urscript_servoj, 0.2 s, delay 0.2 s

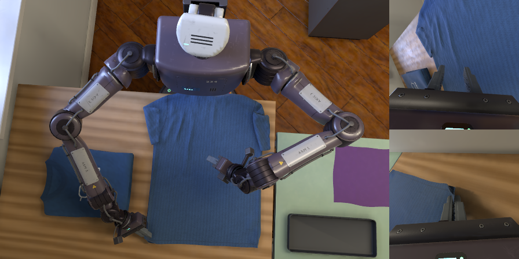R joints 90 46 -118 74 -9 21 -68, 694 -184 837, 51 62 -60, 49 -78 -38, 3. L joints 104 48 -95 113 -68 39 133, 390 66 970, -29 -49 -82, 42 70 -57, 38. Torso joints 649. Base. Camera 430 -15 2074, -14 0 -99, -5 100 1
servoj([1.5655, 0.8030, -2.0651, 1.2869, -0.1594, 0.3661, -1.1864]) # right
rq_move(249) # right
servoj([1.8197, 0.8458, -1.6618, 1.9656, -1.1861, 0.6732, 2.3204]) # left
rq_move(167) # left
set_torso([0.649])
set_base([0.000, 0.000, 0.0000])

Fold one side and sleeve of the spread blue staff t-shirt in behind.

servoj([1.5645, 0.8118, -2.0646, 1.2884, -0.1596, 0.3650, -1.1859]) # right
rq_move(255) # right
servoj([1.8181, 0.8455, -1.6622, 1.9665, -1.1852, 0.6713, 2.3208]) # left
set_base([-0.001, -0.002, 0.0077])
